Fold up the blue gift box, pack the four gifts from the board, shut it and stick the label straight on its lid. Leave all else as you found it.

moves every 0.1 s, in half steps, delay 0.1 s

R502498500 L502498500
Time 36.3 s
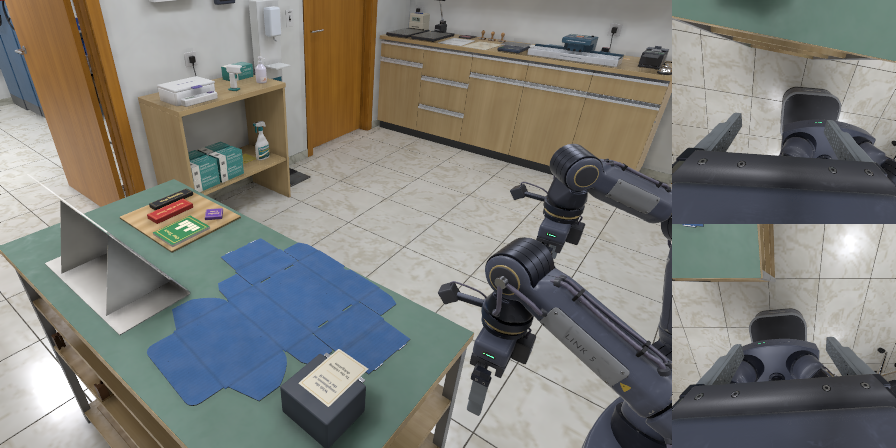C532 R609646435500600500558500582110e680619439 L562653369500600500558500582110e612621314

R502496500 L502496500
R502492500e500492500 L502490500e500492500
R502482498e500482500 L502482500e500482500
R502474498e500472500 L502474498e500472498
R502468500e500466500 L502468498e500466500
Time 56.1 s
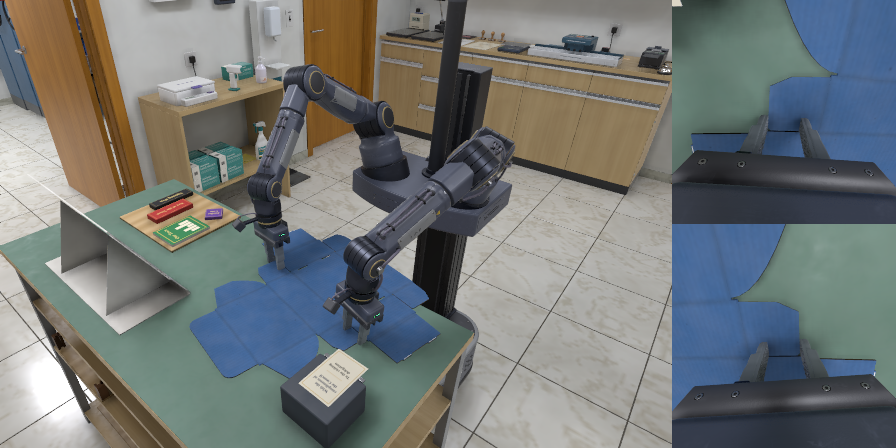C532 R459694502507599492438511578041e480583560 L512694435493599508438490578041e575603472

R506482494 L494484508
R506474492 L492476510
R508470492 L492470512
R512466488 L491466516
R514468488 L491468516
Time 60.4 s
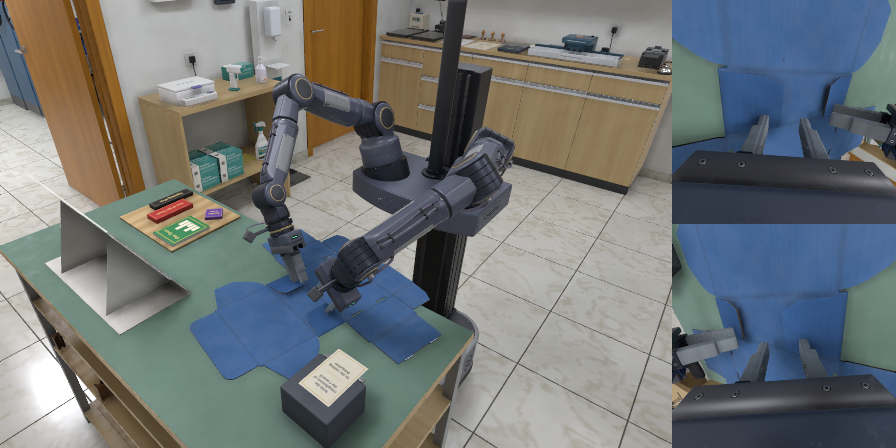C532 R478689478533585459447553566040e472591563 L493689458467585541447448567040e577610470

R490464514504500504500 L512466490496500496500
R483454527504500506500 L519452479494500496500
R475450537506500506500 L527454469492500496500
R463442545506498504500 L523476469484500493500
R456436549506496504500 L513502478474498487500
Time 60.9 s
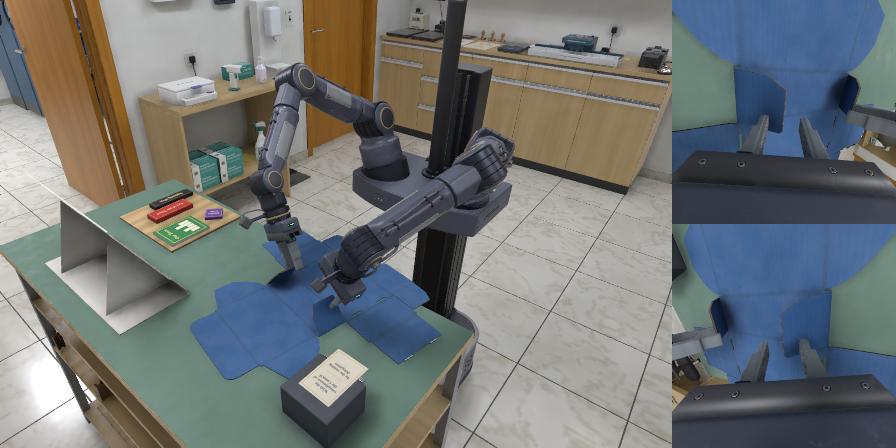C532 R473679484530588463445548569040e474581570 L498680452470589536445454569040e579602471

R444442554508494508500 L507512484470498485500
R432452554512492512500 L509514482468498487500e484476515
R424468550514490514500 L509512480468498487500
R417480547514490514500 L509512480468498487500
R413488547514490514500 L509512480468498487500
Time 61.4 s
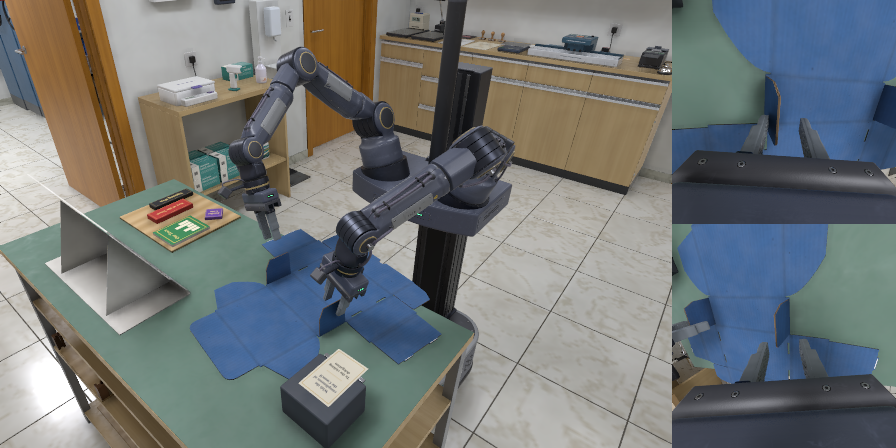C532 R455666497524593473436536568040e474576576 L500683447482598509439482577040e574594476

R413490547514490514500 L509510482470498487460
R415490547512490514500 L508514490482498493500
R415490547514490514500 L504518498
R413490547515492516500
R421490541512492514500
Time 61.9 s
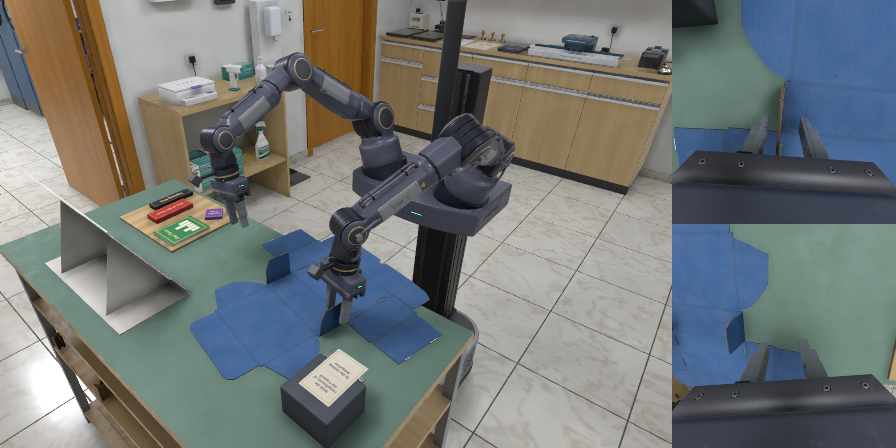C532 R431664510514598488427518566040e470581575 L501688443489599492438500578030e570593479

R453494528508494508500
hold
hold
hold
hold
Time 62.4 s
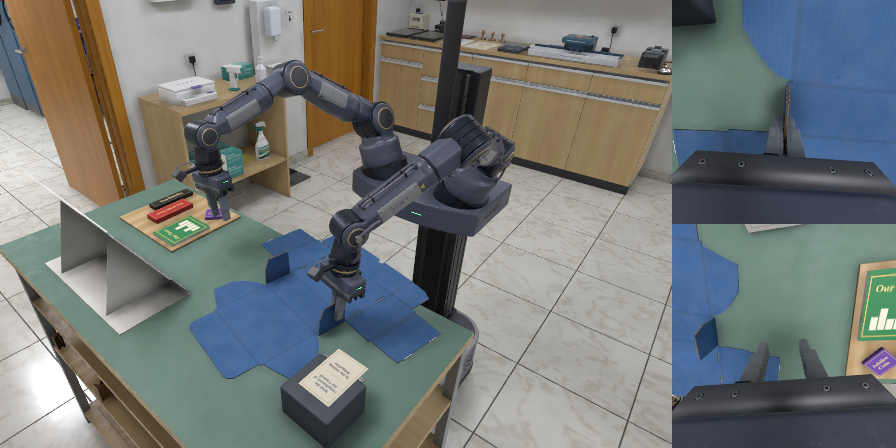C532 R422663514509599493424512564040e469584574 L501688443489599492438500578002e571592479

hold
hold
hold
R504496500
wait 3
L504500504498508500500
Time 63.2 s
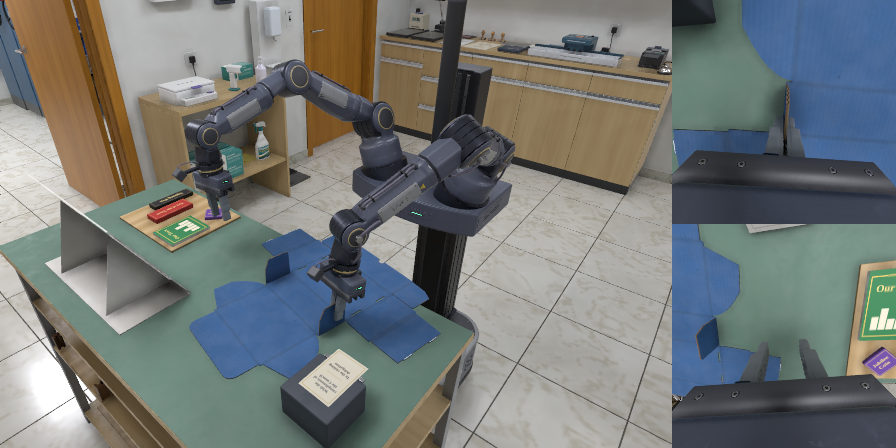C532 R423663514509599493424511564040e469584574 L501688443489599492438500578002e571592479

L504498510498516500500
L501498516500526500500
L497498522500534500500
L489500526500538500500
L481498527500538500500
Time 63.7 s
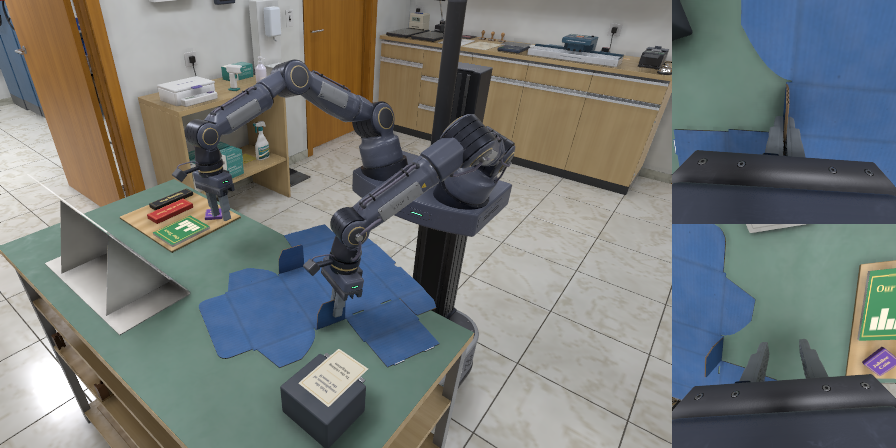C532 R423663514509599493424512564040e469584574 L500688447487599494459500591002e572592478

L471500531500538500500
L467500533500536500500
L463500535500538500500
L461500537500538500500
L459500539500536500500
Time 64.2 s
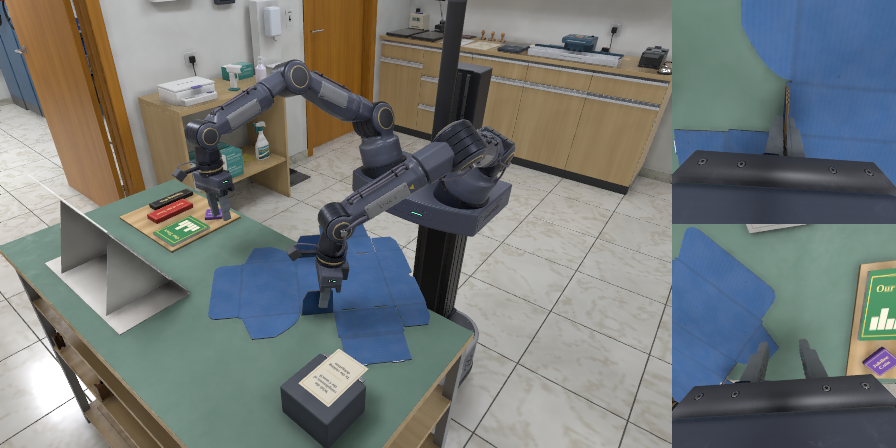C532 R423663514509599493424511564040e469584574 L491688456486599499493500600002e567596479

L457500541500536500500
L459500541500536500500
L459500545500538500500
L461500545500536498500
L462500547500538498500
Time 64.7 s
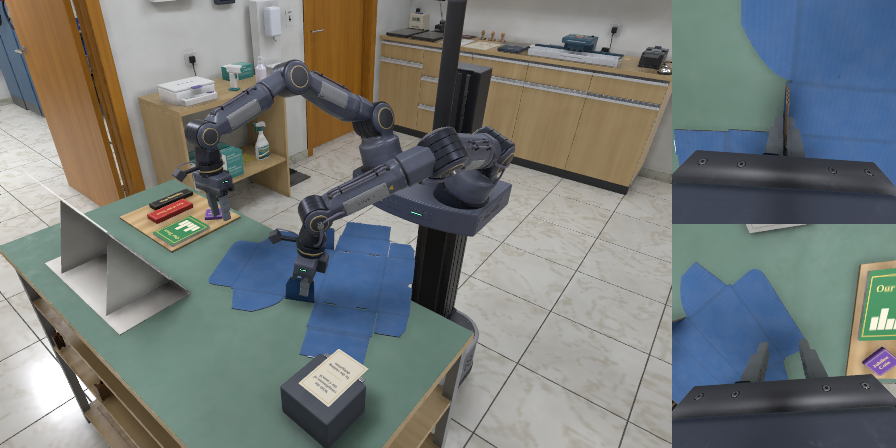C532 R423663514509599493424511564040e469584574 L479688467487599504528500596002e558601483

L465502545500538500500e470530515
L469502545500536500500
L471502547500536500500
L471502547500538500500
L477502545500536498500
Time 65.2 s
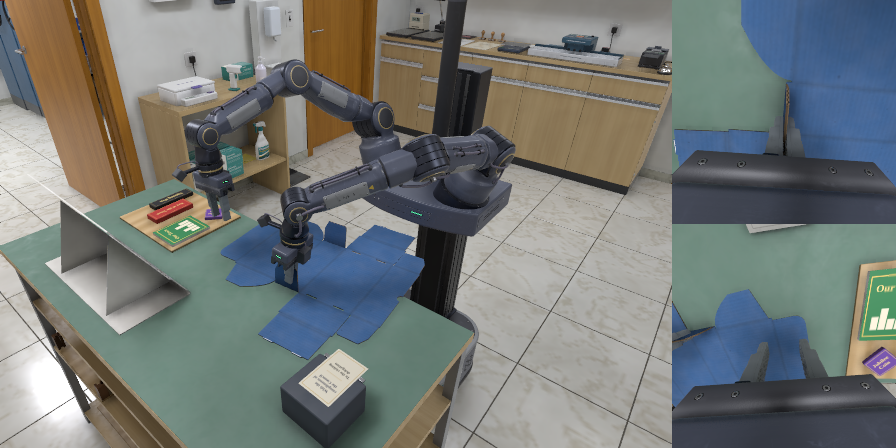C532 R423663514509599493424512564040e469583574 L471688478489599508557500582002e552606487

L479502545500536498500
L481502545500538500500
L485502544500536500500
L487502544500536498500
L489502540500538498500
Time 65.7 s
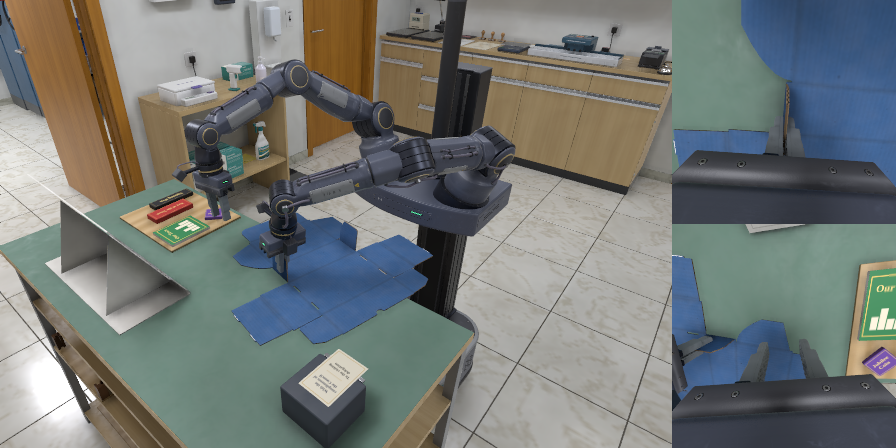C532 R423663514509599493424512564040e469584574 L464688491493599512583499555002e544610494

L493502538500536500500
L497502538498536500500
L501502536500538500500
L503502534500538500500
L507502532500536500500
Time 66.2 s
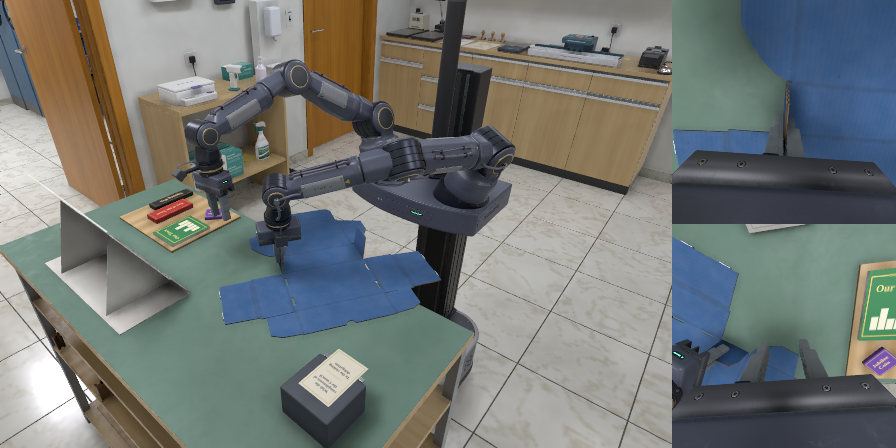C532 R422663514509599493424512564040e469584574 L463688500497599514597500523002e541611499

L509502532500536498500
L513502532500538498500
L517502529500538500500
L521502529500538500500
L525502529500536500500e506498492
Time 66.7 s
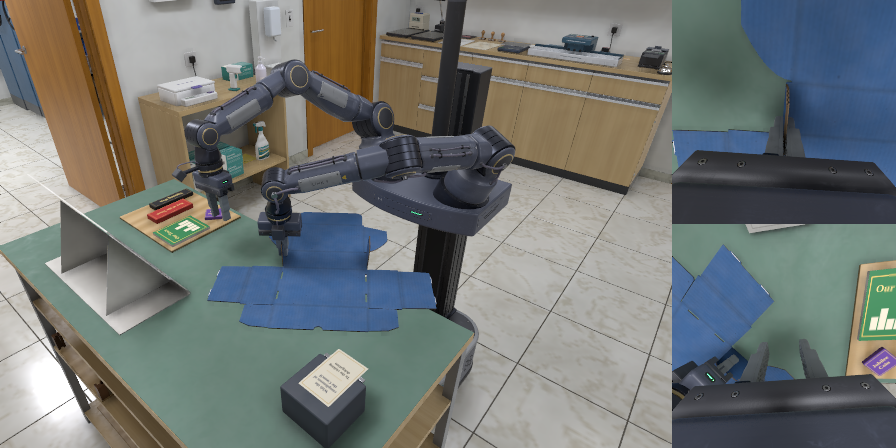C532 R422663514509599493424512564040e469584574 L465688508502599514600499492002e540611500

L529502529500536500500
L533502527500536500500
L535502527500538500500
L537502525500538498500
L541502523500538498500
